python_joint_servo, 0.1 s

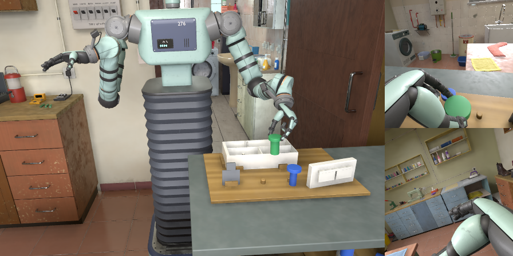R joints 9 13 -5 143 80 128 -119, 371 -383 1224, 87 -35 -36, -35 -93 5, 81, tips 13 -10 103, 18 89 104, 3 90 105. L joints 7 23 7 101 51 -67 63, 506 323 1001, 34 -55 -76, -85 -53 0, 22, tips 13 -14 104, 14 -61 105, 5 -38 53. Torso joints 408. Base. Camera 1344 40 1357, -94 2 -35, 3 100 -4
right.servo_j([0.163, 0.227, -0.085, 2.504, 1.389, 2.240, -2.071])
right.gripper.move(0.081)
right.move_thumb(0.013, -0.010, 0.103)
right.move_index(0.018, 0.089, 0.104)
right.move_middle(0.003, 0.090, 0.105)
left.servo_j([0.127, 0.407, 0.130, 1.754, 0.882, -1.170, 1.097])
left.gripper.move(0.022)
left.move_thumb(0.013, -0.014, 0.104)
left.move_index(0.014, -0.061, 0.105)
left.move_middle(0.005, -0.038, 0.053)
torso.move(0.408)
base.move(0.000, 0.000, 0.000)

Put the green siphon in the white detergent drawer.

right.servo_j([0.163, 0.228, -0.085, 2.503, 1.389, 2.240, -2.069])
left.servo_j([0.030, 0.315, 0.167, 1.897, 0.692, -1.216, 1.264])
left.gripper.move(0.007)
left.move_thumb(0.014, -0.034, 0.100)
left.move_index(0.015, -0.042, 0.100)
left.move_middle(0.005, -0.037, 0.054)
